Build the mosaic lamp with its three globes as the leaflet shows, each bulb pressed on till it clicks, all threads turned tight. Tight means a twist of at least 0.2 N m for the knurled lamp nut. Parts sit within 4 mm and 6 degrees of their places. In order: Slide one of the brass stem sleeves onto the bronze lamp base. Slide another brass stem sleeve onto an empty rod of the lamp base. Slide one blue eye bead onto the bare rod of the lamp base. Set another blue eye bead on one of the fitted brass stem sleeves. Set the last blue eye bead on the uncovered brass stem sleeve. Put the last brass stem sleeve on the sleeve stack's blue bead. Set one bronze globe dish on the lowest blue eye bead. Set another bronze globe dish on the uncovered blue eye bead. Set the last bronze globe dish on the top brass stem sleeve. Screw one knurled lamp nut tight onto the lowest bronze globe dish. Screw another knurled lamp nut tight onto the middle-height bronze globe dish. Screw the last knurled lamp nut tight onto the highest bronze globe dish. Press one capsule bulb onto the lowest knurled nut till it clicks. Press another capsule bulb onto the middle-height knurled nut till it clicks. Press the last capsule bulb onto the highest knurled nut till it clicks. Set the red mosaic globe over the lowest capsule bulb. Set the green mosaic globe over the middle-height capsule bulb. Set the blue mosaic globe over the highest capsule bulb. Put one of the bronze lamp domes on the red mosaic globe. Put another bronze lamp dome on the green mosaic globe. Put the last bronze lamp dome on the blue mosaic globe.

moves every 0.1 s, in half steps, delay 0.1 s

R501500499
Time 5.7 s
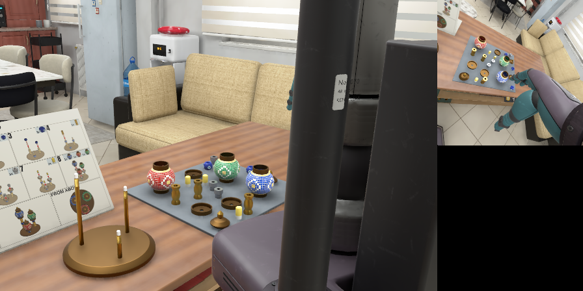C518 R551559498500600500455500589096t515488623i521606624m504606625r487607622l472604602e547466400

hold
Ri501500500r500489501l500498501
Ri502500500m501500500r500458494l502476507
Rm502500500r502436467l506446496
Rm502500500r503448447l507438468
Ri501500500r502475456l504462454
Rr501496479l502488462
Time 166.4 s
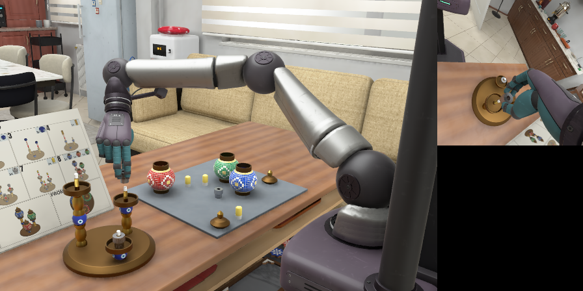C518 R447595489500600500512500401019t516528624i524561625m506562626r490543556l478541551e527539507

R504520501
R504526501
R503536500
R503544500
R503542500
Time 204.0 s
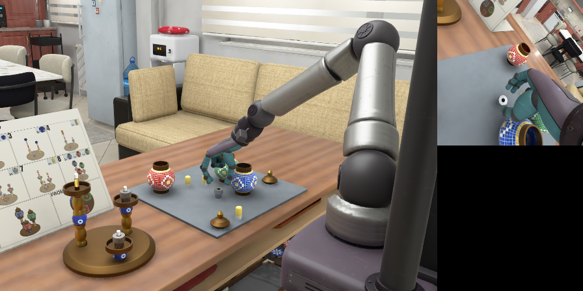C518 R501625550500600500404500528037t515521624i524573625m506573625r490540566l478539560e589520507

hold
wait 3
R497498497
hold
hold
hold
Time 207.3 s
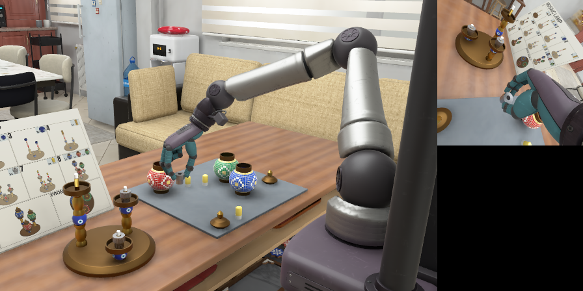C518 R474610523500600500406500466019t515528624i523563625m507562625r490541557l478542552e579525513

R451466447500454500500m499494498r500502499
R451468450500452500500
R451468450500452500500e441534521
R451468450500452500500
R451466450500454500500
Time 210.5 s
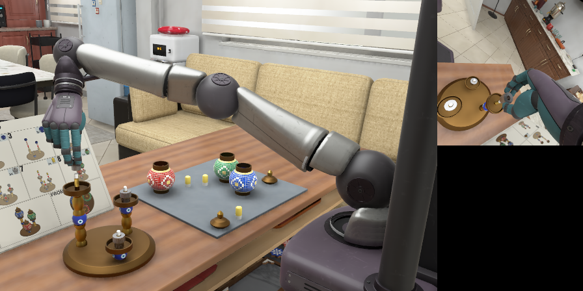C518 R424582473500600500513500401019t514528624i524563625m506562626r490543556l478542551e502549485

hold
R503500500501500501500
R503504500503500503500
R501508501504500504500
R501512501
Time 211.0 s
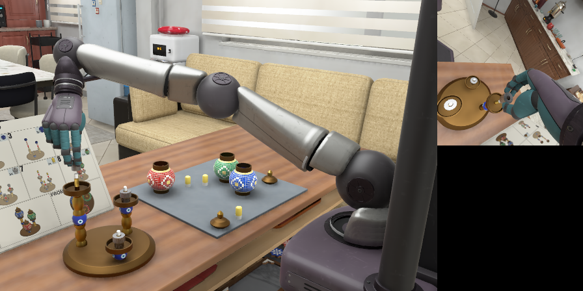C518 R424583473499600501513501401019t515528624i524563625m506562626r490543556l478542551e502548485

R503516500
R503524500
R504534501
R504542501
R503542500
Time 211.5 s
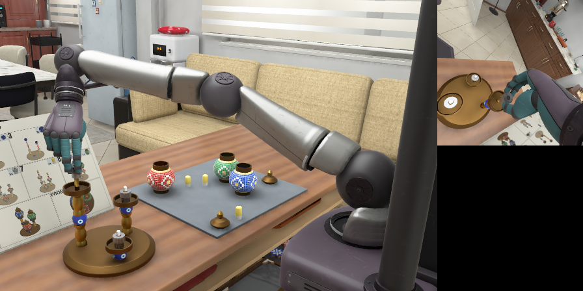C518 R424588474498600502513502401019t515528624i524563625m506562626r490543556l478542551e504549488

R503534500t502511498m499493497e505518515
R503522500
hold
Rt501510497m500494497
Rt500511497
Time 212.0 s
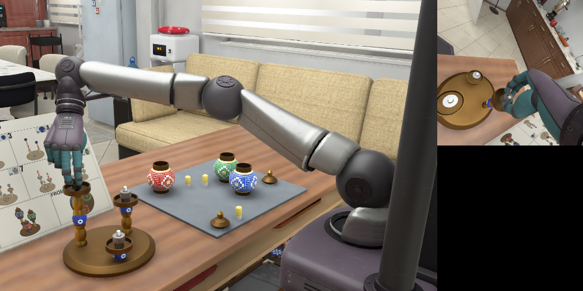C518 R424593473498600502513502401019t515529624i524563625m505561625r490543556l478542551e505551491

Rt500510497
Rt500511497
R504498501500512503500t501515496i499493498m500492497
R504498501500536503500t501512497i499494499m500493498
R504498501500568503500t501514496i499493498m500493497
R503498500500600500500t501512497i499494498
R503500500500622500500t501514496i498493498m500492497
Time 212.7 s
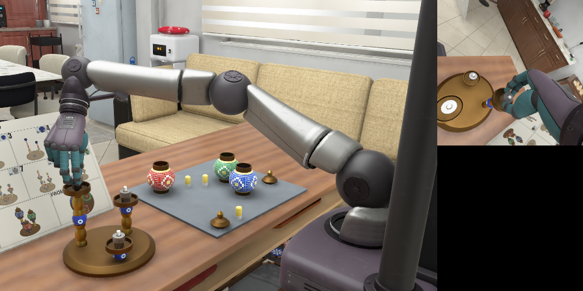C518 R424593473498600502502502400018t515529624i524563626m506561625r490543556l478542551e510548496

R503498500499634501500t502516495i498492497m500491496e609400531
R503500500497638503500t502517494
R503500500499638504500t502517495
R503500500499636504500
R504500501500632503500
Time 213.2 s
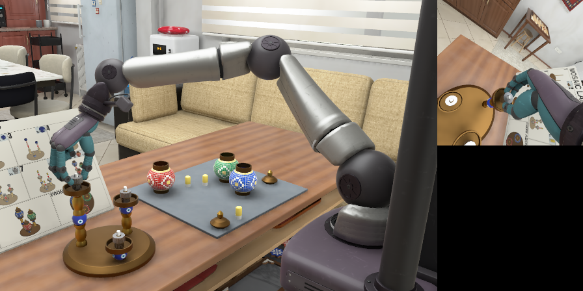C518 R424594473502600504419503442018t514529624i524562625m506561625r490543556l478542551e530527500

R503500503500628503500
R503500503500626503500
R503498503501624504500t505518495e473454338
R504498504501628504500
R504498504503634503500
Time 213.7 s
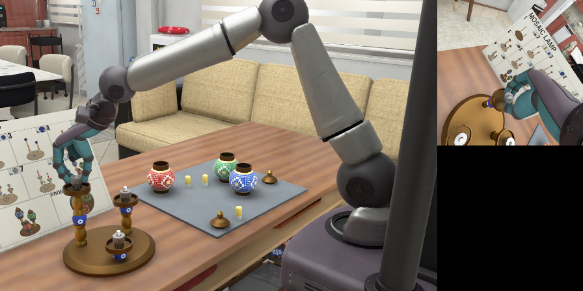C518 R424594474504600501404503529018t513529624i524562625m506561625r490543556l478542551e531506468

R503498503503638503500
R503498503504640501500
R504498501504640501500
R504498501504640501500e400584457
R503498500504640499500
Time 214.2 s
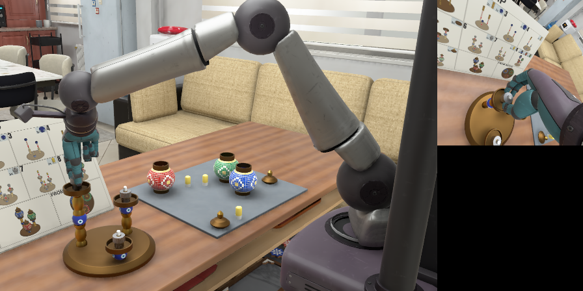C518 R424594474502600498469503595018t514528624i524562625m506560625r490543556l478542551e518511448

R503498500501636499500
R504498499501620499500
R504498499501596499500t504514496i499495499m500494498
R504498499501560499500t502505499i500498500m500498499
R503498500501526499500t500499500i500501500m500501500
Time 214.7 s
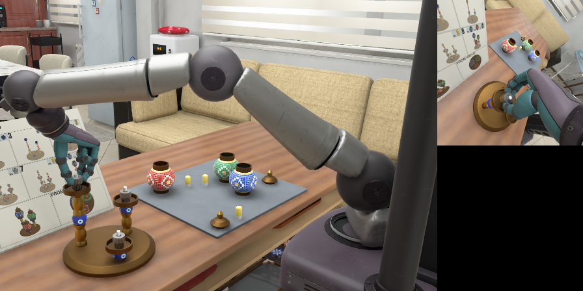C518 R424594474500600498555502583018t513528624i524562625m506561625r490543556l478542551e499532445

R503498500500488500500t500497500i500503500m500503500
R503498500500454500500t501495500i500505500m500505500
R503498500500418500500t502494500i500508500m500510500r500498504l500498504
R504498499501390501500t502496500i500506500m500508500l500499503e582390496
R504496499501372501500t502499500m500504500r500498507l501498506
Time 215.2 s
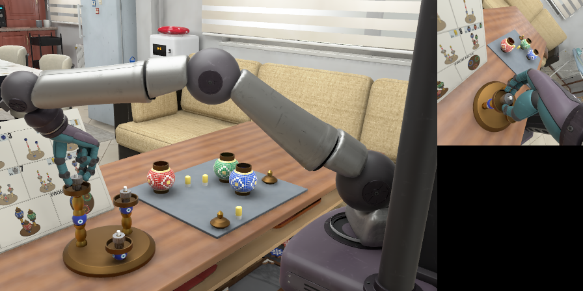C518 R424594474501600498547501588029t513523624i524567625m506567625r490543556l478541551e501529445

R504496496501364501500l500499503
R504496496501362501500r500500504l500500503
R504498496501360501500r500500502l500500502
R504496496501360501500r500500502
R503496497500362503500r500500502
